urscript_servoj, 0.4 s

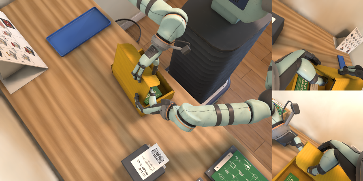R joints 86 29 -70 104 71 -109 138, 516 42 203, 22 17 -96, 97 -16 20, 50, tips 12 8 104, 18 71 105, 3 71 105. L joints 53 42 -42 79 121 -60 83, 558 62 153, -28 -95 -14, -74 12 66, 42, tips 11 -7 105, 18 -57 105, 3 -65 106. Torso joints 285. Base. Camera 790 319 979, -25 -31 -92, -76 65 -1
servoj([1.4975, 0.5091, -1.2246, 1.8169, 1.2367, -1.9087, 2.4012]) # right
rq_move(97) # right
set_thumb([0.012, 0.008, 0.104]) # right
set_index([0.018, 0.071, 0.105]) # right
set_middle([0.003, 0.071, 0.105]) # right
servoj([0.9172, 0.7398, -0.7245, 1.3836, 2.1191, -1.0527, 1.4503]) # left
rq_move(123) # left
set_thumb([0.011, -0.007, 0.105]) # left
set_index([0.018, -0.057, 0.105]) # left
set_middle([0.003, -0.065, 0.106]) # left
set_torso([0.285])
set_base([0.000, 0.000, 0.0000])

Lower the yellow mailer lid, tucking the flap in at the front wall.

servoj([1.4652, 0.4625, -1.3506, 1.9282, 1.0545, -2.0595, 2.6103]) # right
rq_move(102) # right
set_thumb([0.014, 0.010, 0.104]) # right
set_index([0.018, 0.071, 0.104]) # right
set_middle([0.004, 0.070, 0.105]) # right
servoj([0.7071, 0.7166, -0.5725, 1.5660, 1.9418, -0.8286, 1.0684]) # left
rq_move(134) # left
set_thumb([0.013, -0.007, 0.105]) # left
set_index([0.018, -0.050, 0.105]) # left
set_torso([0.284])
